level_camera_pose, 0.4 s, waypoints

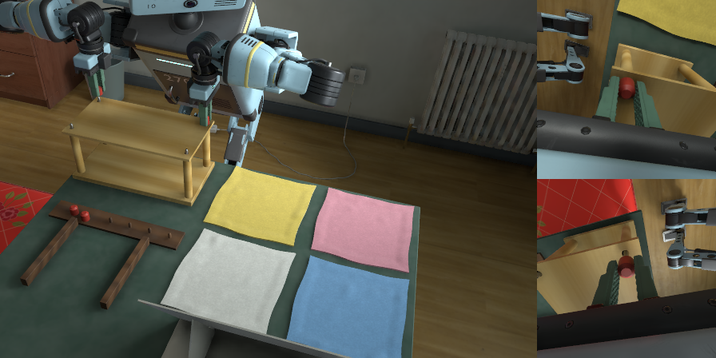R -431 775 1269, 0 100 0, 28 0 96, 20. L -121 799 1187, 1 100 -1, -24 0 -97, 20. Base. Camera 981, 4 65 76, 100 -7 0
R392694567500600500528500596020 L470700547501600499476500403020 B500500500

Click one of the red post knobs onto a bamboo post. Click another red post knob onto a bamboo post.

R392694567500600500528500596000 L470699546501600499476500403000
